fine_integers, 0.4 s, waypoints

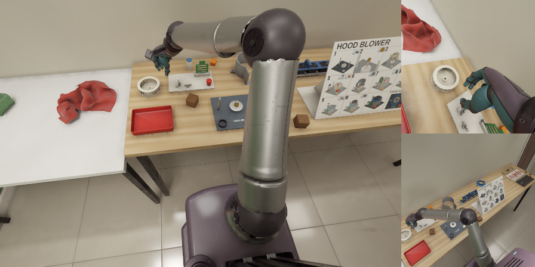R 660 223 121, 4 3 -100, 83 56 5, 30, tips 15 24 124, 24 69 126, 6 70 125, -10 41 66, -22 39 60. Base. Camera 10 146 646, 51 -7 -86, -13 -99 0
66049,22313,12057,14599,27522,703,3017,1530,2417,12441,2405,6902,12581,635,6966,12530,-978,4067,6578,-2162,3866,5957,0,0,0

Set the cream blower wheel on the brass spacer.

70996,31828,9917,15372,26878,985,3033,1542,2399,12443,2403,6908,12580,633,6972,12526,-981,4076,6532,-2141,3859,5954,16,-15,1
